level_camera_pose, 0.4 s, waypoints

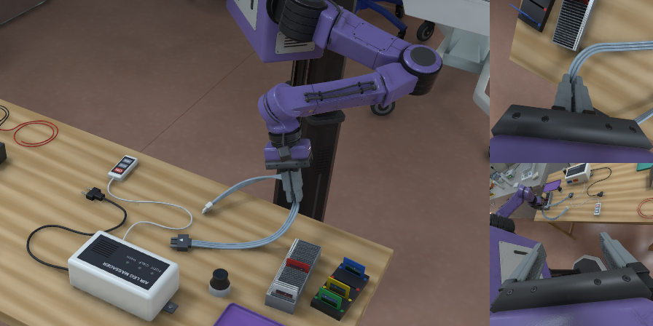R -187 664 1765, 19 61 -77, -93 36 5, 94. L 178 994 1207, 23 93 -28, -93 29 20, 9. Camera 1101, 4 60 80, 100 -7 0
R453666691519561423407536505094 L544749552523593472407529520009

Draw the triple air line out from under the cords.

L550759553503593465403511522007
